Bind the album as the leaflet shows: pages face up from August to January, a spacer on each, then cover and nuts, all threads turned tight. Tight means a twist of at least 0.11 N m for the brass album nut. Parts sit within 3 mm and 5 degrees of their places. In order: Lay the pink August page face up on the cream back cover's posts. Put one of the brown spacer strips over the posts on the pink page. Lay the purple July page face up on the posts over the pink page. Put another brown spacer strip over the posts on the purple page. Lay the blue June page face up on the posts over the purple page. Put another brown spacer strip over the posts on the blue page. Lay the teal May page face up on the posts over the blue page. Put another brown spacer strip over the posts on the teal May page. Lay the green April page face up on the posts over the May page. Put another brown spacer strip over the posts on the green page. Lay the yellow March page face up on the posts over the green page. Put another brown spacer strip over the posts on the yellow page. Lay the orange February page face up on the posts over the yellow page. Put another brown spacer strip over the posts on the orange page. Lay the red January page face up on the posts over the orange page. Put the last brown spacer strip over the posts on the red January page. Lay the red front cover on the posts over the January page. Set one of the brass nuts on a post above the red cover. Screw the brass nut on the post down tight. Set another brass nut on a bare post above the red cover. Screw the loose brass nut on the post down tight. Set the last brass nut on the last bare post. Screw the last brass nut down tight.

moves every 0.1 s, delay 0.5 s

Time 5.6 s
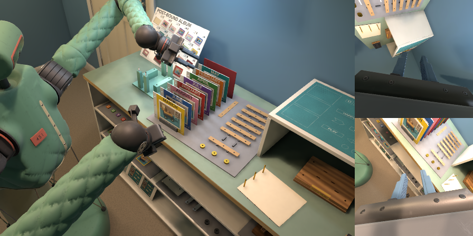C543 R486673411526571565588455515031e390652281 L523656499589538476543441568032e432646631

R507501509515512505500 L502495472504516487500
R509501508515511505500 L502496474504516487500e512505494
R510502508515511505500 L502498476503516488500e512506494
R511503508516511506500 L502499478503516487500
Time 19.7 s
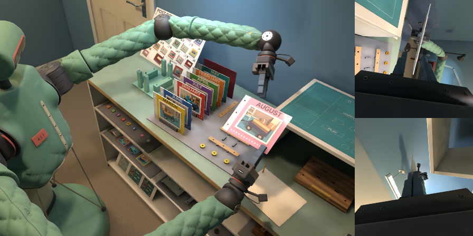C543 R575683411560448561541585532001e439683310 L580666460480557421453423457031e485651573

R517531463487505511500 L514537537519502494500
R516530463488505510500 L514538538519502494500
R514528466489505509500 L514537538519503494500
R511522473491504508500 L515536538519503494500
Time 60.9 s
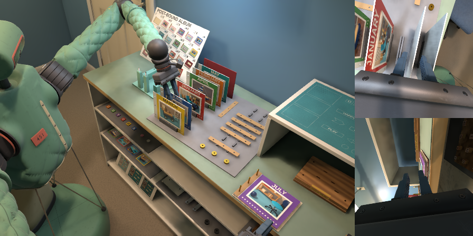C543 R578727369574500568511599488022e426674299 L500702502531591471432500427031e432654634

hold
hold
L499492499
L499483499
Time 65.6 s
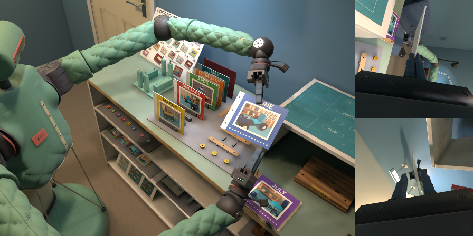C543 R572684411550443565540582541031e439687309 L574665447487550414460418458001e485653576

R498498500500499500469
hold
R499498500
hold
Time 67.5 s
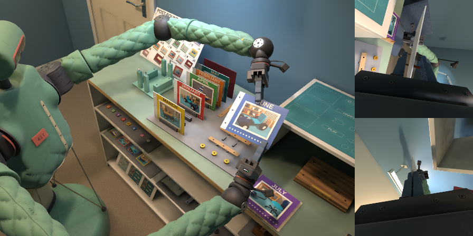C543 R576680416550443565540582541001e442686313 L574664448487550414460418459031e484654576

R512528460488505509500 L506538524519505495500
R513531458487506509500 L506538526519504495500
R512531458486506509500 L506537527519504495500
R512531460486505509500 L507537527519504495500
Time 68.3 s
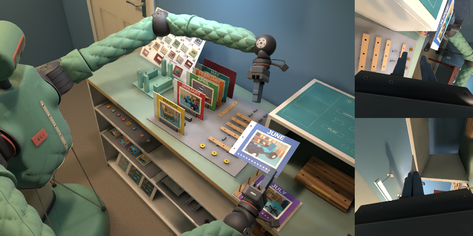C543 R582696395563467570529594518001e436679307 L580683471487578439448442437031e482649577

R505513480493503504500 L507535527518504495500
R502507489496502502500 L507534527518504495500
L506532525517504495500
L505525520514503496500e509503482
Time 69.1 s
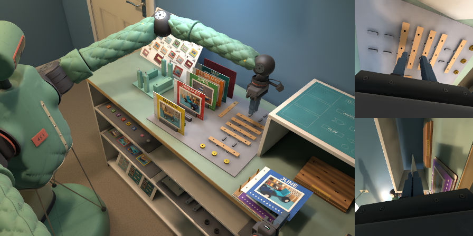C543 R590716370574500567511599488001e433668306 L587715493496599487434488426031e484647572

L499498500
hold
hold
hold
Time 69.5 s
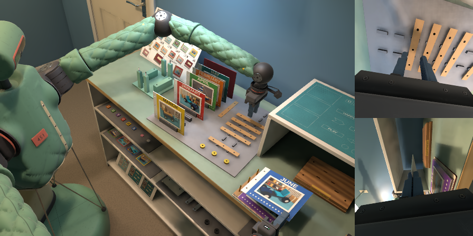C543 R590716370574500567511599488001e433668305 L589722498500600500431500427031e485646570

hold
R499499501
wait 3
R494499504 L500503500
R490500509 L500509501
R489501511 L500517501
R490501511 L500521501
R494501507 L500519500
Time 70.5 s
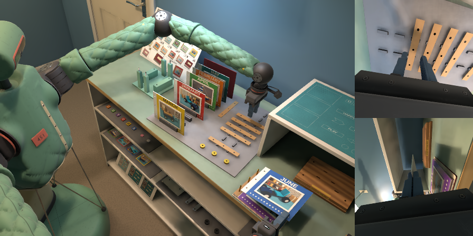C543 R590716371574500567511599488001e433668306 L589722498500600500431500427031e485646570

R497501503 L500512500
R498501500 L499506500
R498501500500500500500
R499502500 L498501500
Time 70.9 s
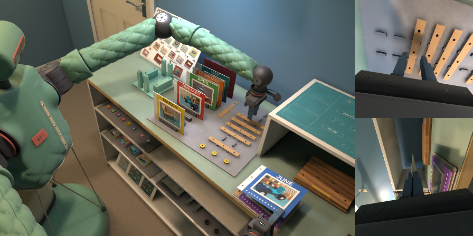C543 R586716374574500567511599488001e431669304 L589727498500600500431500427031e485648570

R499503500 L499501500
R499503500
R499502500
hold
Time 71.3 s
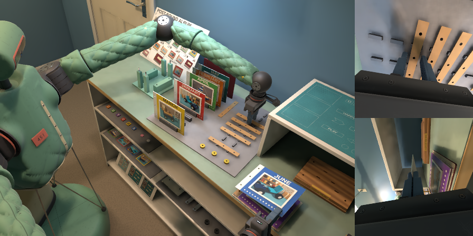C543 R586718375574500567511599488001e431670303 L590733498500600500431500427031e486651570

hold
L499498501500500500469
hold
hold
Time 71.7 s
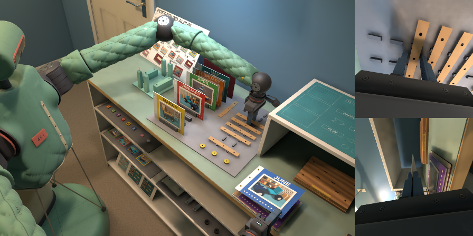C543 R586720375574500567511599488001e431671303 L590733498500600500431500427031e487651570

hold
hold
hold
hold
hold
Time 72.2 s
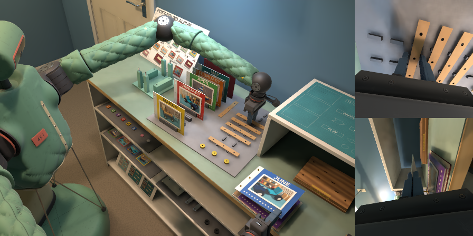C543 R586720375574500567511599488001e431671303 L590733498500600500431500427019e486651570

hold
R499502501 L499492500
R499506501 L497484498
R498510500 L491475492500504500500e502493490
R498511500 L484471485500509500500
R498510500 L474478475500514500500
R499508500500500500521 L467491468500517500500
L463497464500519500500
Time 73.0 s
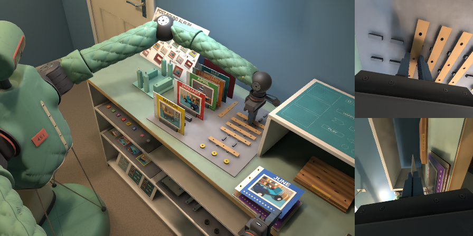C543 R586721375574500567511599488001e431672303 L590732498500600500431500427019e486651570

R499501500 L463497463500519500500e504498489
L465497463500520500500e505498486
L470496464500520501500e508502483
R495498496 L480497463500520501500e512505476
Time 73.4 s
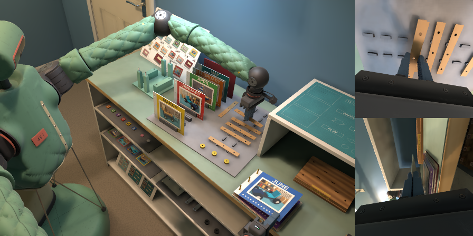C543 R585725375574500567511599488001e432675304 L582723491500600500422500438019e484645571

R491499492 L490498463500519500500e514507471
R487499488 L496498463500519500500e515508468
R484498487 L498497462499520500500e516510466
R485497487 L499497463499519500500e515510465
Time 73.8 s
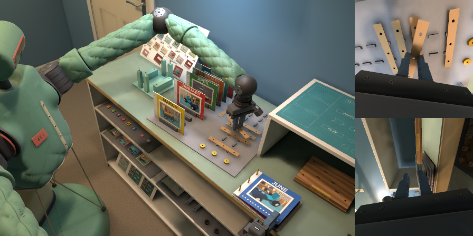C543 R585727375574500567511599488022e432675304 L567723476501600500407501462019e483642570

R488499491 L499497464500519500500
R493498495 L501496463500519500500
L504498464499519500500
L507498465499519499500
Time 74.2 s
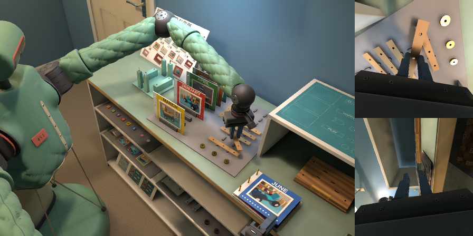C543 R582727372574500567511599488022e429675301 L563722460500600500400500490019e486642561

L510497465500519499500
L510497463500520500500
L511497462500520500500e511516450
L511498464500519499500e509516451
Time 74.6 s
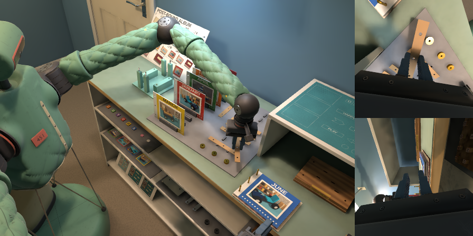C543 R578727368574500567511599488022e425674298 L563721444500600500402500518019e491644549

L511498464499519499500e508517450
L511498466499518499500
L510499469500517500500
L507503479500512500500
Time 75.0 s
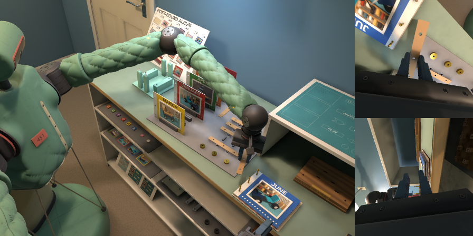C543 R578727368574500567511599488022e425674297 L567721428499600500411499545019e494648534

L504505487500507499500
L501503497
L499500500
L499498501499500500500
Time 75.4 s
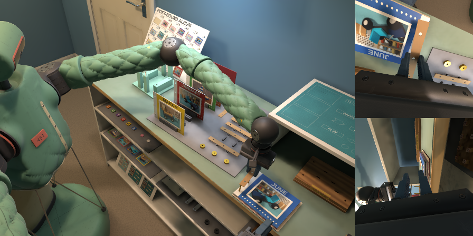C543 R578727368574500567511599488022e425674297 L572721413500600500426500567019e496651517

L499499501
hold
L497499504
L494499506
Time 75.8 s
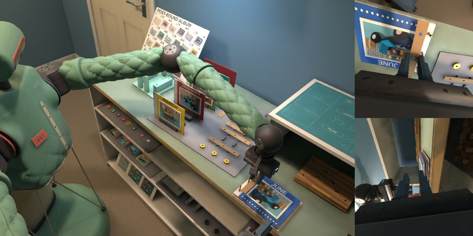C543 R578727368574500567511599488022e425674298 L574723408500600500432500574019e497654510

L492499509501500500500
L491499510
L492499509
L493499507500500501500
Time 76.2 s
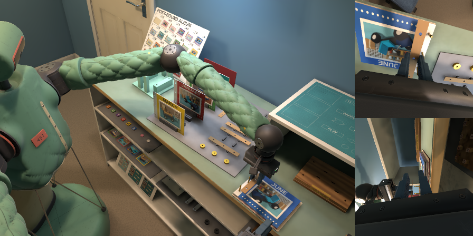C543 R578727368574500567511599488022e425674297 L574723408500600500433500574019e497655510

L496500505
hold
L498502501
L499503501
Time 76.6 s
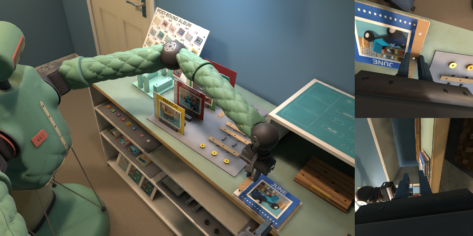C543 R578726368574500567511599488022e425674297 L571723411500600501433500574019e497653514

L499504501
L499503501
L499504501
L499504501
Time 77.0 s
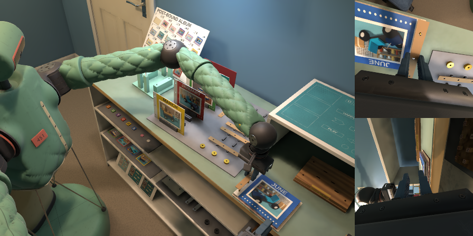C543 R578727368574500567511599488022e425674297 L570724412499600501433499574019e497653516

L499501501
hold
hold
hold
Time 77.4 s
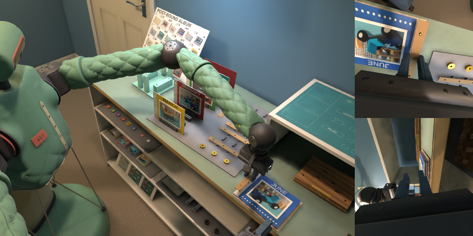C543 R578726368574500567511599488022e425674298 L570726413499600501433499574019e497654516

hold
L499502501
L499505501
L499510501
L499515501
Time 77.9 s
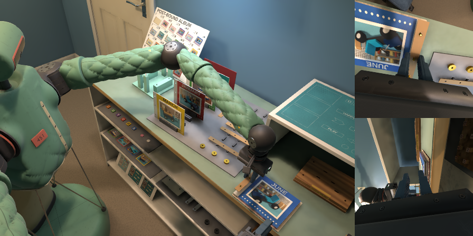C543 R578727368574500567511599488022e425674297 L570727412499600501433499574019e497655516

L499518501
L499521501500500500512
L499520502
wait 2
L498495501
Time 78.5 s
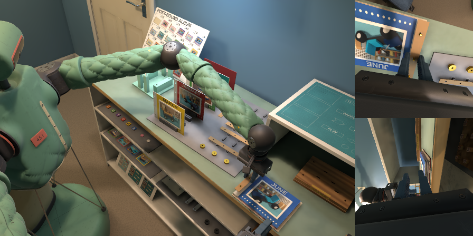C543 R577726368574500567511599488022e425674298 L570727412500600500432500574019e497655516

L498490501
L499482502
L498470506500499500500e498492494
L496461512499497500500e497486502
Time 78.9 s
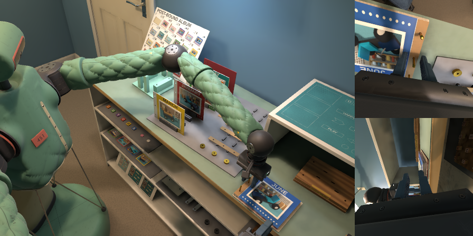C543 R578727368574500567511599488022e425674298 L570733412500600500433500574031e498658517

L493465528497491500500
L489475545495485500500
L488483555494483500500
L488483556494482500500
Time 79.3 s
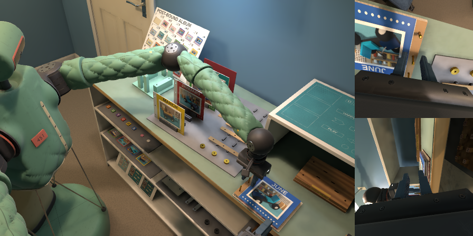C543 R578726368574500567511599488022e425674297 L570730413500600500433500574031e498656517

L487484554495482500500e487494551
L487484554495482501500e485495550
L487484553495483501500e484499549
L488485555495483500500e482502549
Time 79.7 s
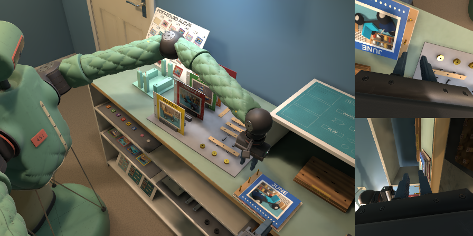C543 R578726368574500567511599488022e425674298 L567717423500600497424502565031e495648531

L488484557494482500500e479502550
L488483556494482500500e477503548
L488483554495482500500e477504544
L488484554495482501500e476507543
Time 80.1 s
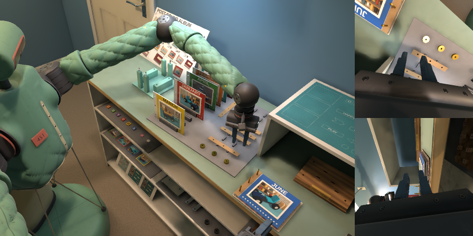C543 R578727368574500567511599488022e425674297 L563710446503599489410507543031e489643557

L488484553495483501500e474506541
L488484554495483500500e472507540
L488484553495483500500e471508538
L488483554495482500500
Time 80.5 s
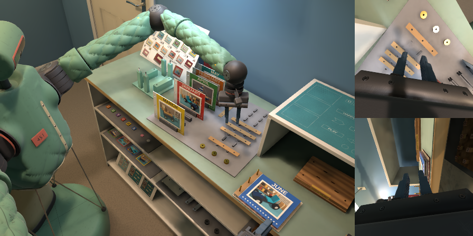C543 R578726368574500567511599488022e425674298 L558704469506598482402510518031e478642581

L488485555495482500500
L488487555495482500500
L488491556494482500500e468517533
L487494556494482500500e468517530
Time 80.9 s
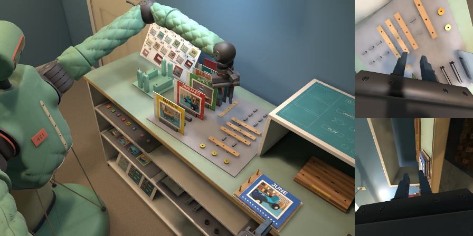C543 R578727368574500567511599488022e425674298 L554698492512597477401510492031e465644602

L487496557495481500500
L487496554495482500500
L489496552495483500500
L489497548495484500500
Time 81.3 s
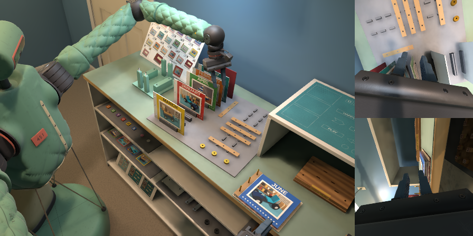C543 R578726368574500567511599488022e425674298 L550692515518594473407508465031e450650619

L492497536497488500500
L494497522498493500500
L497498510500496500500
hold
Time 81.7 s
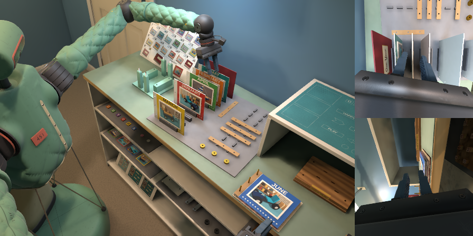C543 R578726368574500567511599488022e425674298 L546691538526592471419504441031e434659634

hold
hold
L500503498e506494496
L502509496
